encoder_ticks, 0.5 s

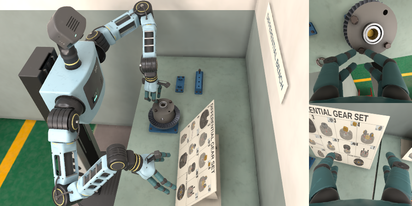R joints 1 44 25 133 -121 90 -86, 469 -340 260, 69 19 -70, 27 -96 0, 112, tips 18 -66 131, 19 65 131, -19 65 132, -19 -66 131. L joints 108 46 -114 131 -88 74 -20, 342 128 144, 0 0 -100, -22 -98 0, 18, tips 19 17 131, 19 -17 131, -19 -17 131, -19 17 131. Torso joints 726. Base. Camera 576 -836 1223, -16 64 -75, 99 14 -8
2060,2551,2334,3557,674,3076,1067,112,18,-66,131,19,65,131,-19,65,132,-19,-66,131,3278,2567,752,3542,1049,2887,1823,18,19,17,131,19,-17,131,-19,-17,131,-19,17,131,726,0,0,2048

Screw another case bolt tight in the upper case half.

2060,2551,2334,3557,674,3077,1067,111,18,-66,131,19,65,131,-19,65,132,-19,-66,131,3285,2504,746,3501,1066,2865,2679,11,19,13,131,19,-13,131,-19,-13,131,-19,13,131,726,0,0,2048
